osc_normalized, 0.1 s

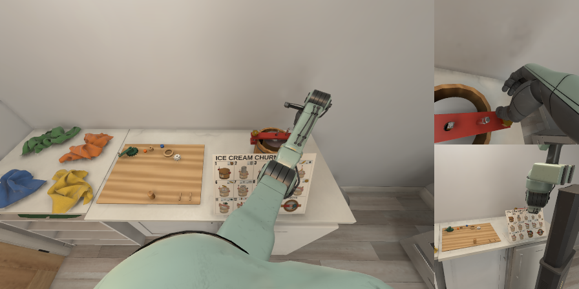R 503 -682 205, -1 1 -100, 57 -82 -1, 42, tips 22 24 149, 31 86 150, 9 86 150, -13 49 79. Base. Head -25 49. Camera 102 -32 791, 60 -28 -75, -43 -90 0

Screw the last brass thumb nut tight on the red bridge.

[-0.027, -0.047, 0.002, 0.000, 0.000, 0.000, 0.38, -0.007, 0.007, -0.005, 0.000, 0.000, 0.000, 0.000, 0.000, 0.000, 0.000, 0.000, 0.000, 0.000, 0.000, 0.000, 0.000, 0.000]
